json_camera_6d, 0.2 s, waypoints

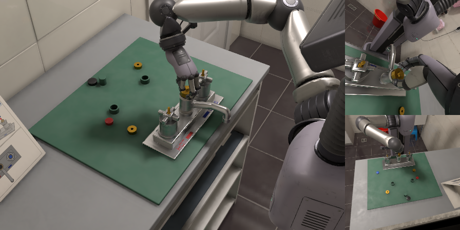R 36 -64 1042, -1 70 72, 50 63 -60, 26, tips 12 20 104, 20 59 105, 5 59 105, -8 34 51. Camera 815, 1 -70 -71
{"arm": {"position": [0.036, -0.064, 1.042], "rotation": [0.868, -0.347, 0.357, 0.497, 0.626, -0.601], "gripper": 0.026, "thumb": [0.012, 0.020, 0.104], "index": [0.020, 0.059, 0.105], "middle": [0.005, 0.059, 0.105], "ring": [-0.008, 0.034, 0.051]}}

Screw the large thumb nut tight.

{"arm": {"position": [0.036, -0.065, 1.043], "rotation": [1.000, 0.028, -0.013, -0.029, 0.714, -0.700], "gripper": 0.012, "thumb": [0.014, 0.039, 0.099], "index": [0.018, 0.049, 0.103], "middle": [0.005, 0.049, 0.102], "ring": [-0.008, 0.034, 0.049]}}
